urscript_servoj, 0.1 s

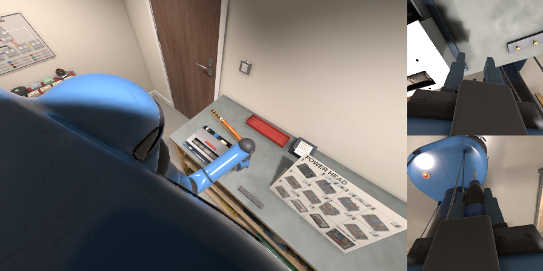R joints 4 -42 108 0 -66 1, 140 -220 797, 0 0 -100, -9 -100 0, 30. L joints -12 3 101 1 -104 -18, 447 134 938, 0 -1 -100, -50 -86 1, 34. Torso joints 814. Base. Head 44 56. Camera 82 49 1728, 40 39 -83, 69 -72 0
servoj([0.0726, -0.7360, 1.8851, 0.0018, -1.1464, 0.0133]) # right
rq_move(174) # right
servoj([-0.2116, 0.0579, 1.7629, 0.0116, -1.8198, -0.3118]) # left
rq_move(163) # left
set_torso([0.814])
set_base([0.000, 0.000, 0.0000])
set_head([0.7671, 0.9789])

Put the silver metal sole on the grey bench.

rq_move(255) # right
servoj([-0.0803, 0.0773, 1.7390, 0.0046, -1.8138, -0.6972]) # left
set_base([0.000, 0.000, -0.0001])
set_head([0.7661, 0.9788])
